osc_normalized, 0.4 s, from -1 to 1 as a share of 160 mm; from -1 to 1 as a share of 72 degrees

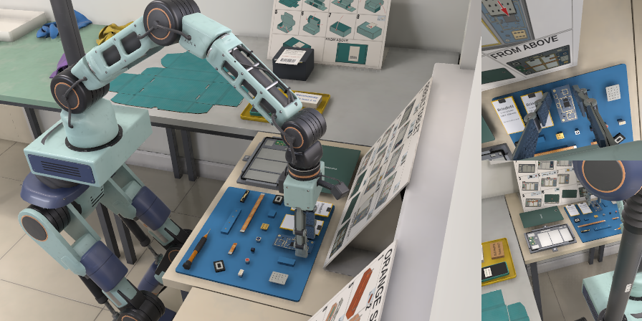R 633 -112 813, 0 0 -100, 1 -100 0, 50. Base. Camera 889 -959 1642, -35 75 -57, 93 37 -8

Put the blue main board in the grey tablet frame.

[0.000, 0.001, -0.004, 0.000, 0.000, 0.000, 0.46, 0.000, 0.000, 0.000]
